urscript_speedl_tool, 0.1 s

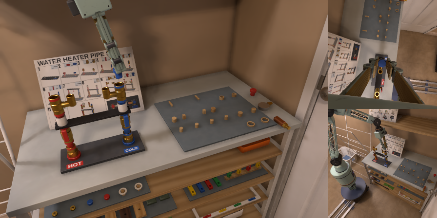R -156 283 695, 21 98 8, 34 0 -94, 30. Base. Camera 623, -2 55 83, 100 4 0

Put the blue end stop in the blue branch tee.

speedl(in_tool([-0.007, -0.002, 0.006, 0.00, 0.00, 0.00]), a=5)
rq_move(227)
set_base([0.000, 0.000, 0.00])
